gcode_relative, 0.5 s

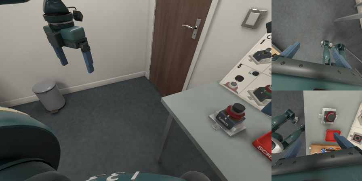R 421 -179 1086, 0 0 -100, 89 -45 0, 110. L 356 374 1072, 0 0 -100, 0 -100 0, 110. Base. Head 25 41. Camera 106 36 1277, 69 31 -66, 42 -91 0

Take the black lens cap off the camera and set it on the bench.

M100 (base) 4.8 -13.1 6.2
